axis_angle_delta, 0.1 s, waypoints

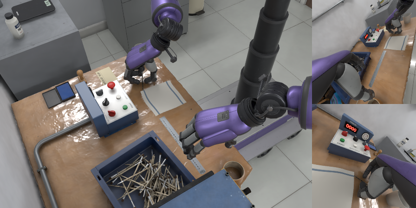R 652 -170 6, 0 0 -100, 89 -45 0, 6, tips 29 59 196, 32 105 198, 10 76 130, -17 71 115, -37 69 104. L 631 360 157, 0 0 -100, -82 57 0, 112, tips 26 -13 218, 37 -151 219, 7 -151 219, -22 -152 213, -48 -156 191. Camera 1043 774 1129, -27 -55 -79, -87 50 -5

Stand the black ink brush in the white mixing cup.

right position: 0.0 0.0 0.1; rotation: -0.98 -0.07 -0.16 0.3; gripper: 0.6; thumb: 0.0 0.0 -0.1; index: 0.0 0.0 0.0; middle: 0.0 0.0 0.0; ring: 0.0 0.0 0.0; little: 0.1 0.0 0.0
left position: 0.0 0.1 -0.1; rotation: 0.28 0.03 0.96 0.2; gripper: 11.2; thumb: 0.0 0.1 0.0; index: 0.0 0.0 0.0; middle: 0.0 0.0 0.0; ring: 0.0 0.0 0.0; little: 0.0 0.0 0.0
